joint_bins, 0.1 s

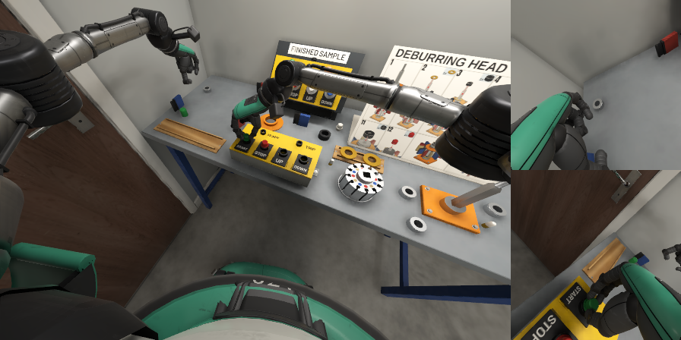R joints 90 16 -92 75 107 -51 -37, 510 105 85, 2 4 -100, 4 100 4, 12, tips 15 32 124, 23 59 125, 6 60 125, -10 43 56, -22 42 51. L joints 99 34 -103 40 96 -49 7, 731 345 133, -1 1 -100, -100 0 1, 32, tips 15 -14 108, 16 -79 109, 6 -43 74, -10 -40 66, -21 -39 60. Torso joints 262. Base. Head 9 49. Camera 121 12 465, 56 10 -82, 15 -99 -2

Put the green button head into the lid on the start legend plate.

128 128 128 128 128 128 128 1 128 128 128 128 128 128 128 128 128 128 128 128 128 128 128 128 128 128 128 128 128 128 87 128 128 128 128 128 128 128 128 128 128 128 128 128 128 128 128 128 128 128 128 128
